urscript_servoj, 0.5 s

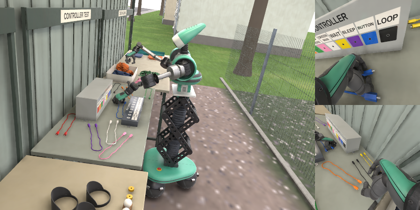R joints 36 57 -2 82 87 -91 -21, 489 -408 1071, -15 26 -96, 87 49 0, 14, tips 18 26 107, 17 67 107, 6 43 74, -10 40 66, -22 40 59. L joints 73 29 -106 94 25 -64 121, 518 46 816, 12 -25 -96, -91 -41 0, 16, tips 17 -25 106, 17 -69 108, 6 -43 74, -10 -40 66, -21 -39 59. Torso joints 317. Base. Camera 243 2081 1646, -3 -93 -36, -99 -2 13
servoj([0.6267, 1.0024, -0.0394, 1.4351, 1.5252, -1.5963, -0.3735]) # right
rq_move(217) # right
set_thumb([0.018, 0.026, 0.107]) # right
set_index([0.017, 0.067, 0.107]) # right
set_middle([0.006, 0.043, 0.074]) # right
set_ring([-0.010, 0.040, 0.066]) # right
set_little([-0.022, 0.040, 0.059]) # right
servoj([1.2788, 0.5092, -1.8526, 1.6448, 0.4325, -1.1097, 2.1170]) # left
rq_move(213) # left
set_thumb([0.017, -0.025, 0.106]) # left
set_index([0.017, -0.069, 0.108]) # left
set_middle([0.006, -0.043, 0.074]) # left
set_ring([-0.010, -0.040, 0.066]) # left
set_little([-0.021, -0.039, 0.059]) # left
set_torso([0.317])
set_base([0.000, 0.000, 0.0000])

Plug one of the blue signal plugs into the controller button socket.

set_index([0.017, 0.067, 0.108]) # right
set_middle([0.006, 0.044, 0.075]) # right
set_ring([-0.010, 0.040, 0.067]) # right
set_little([-0.021, 0.040, 0.059]) # right
servoj([1.2778, 0.5084, -1.8526, 1.6431, 0.4313, -1.1085, 2.1172]) # left
rq_move(238) # left
set_thumb([0.018, -0.030, 0.106]) # left
set_index([0.018, -0.060, 0.108]) # left
set_base([0.000, 0.000, -0.0002])
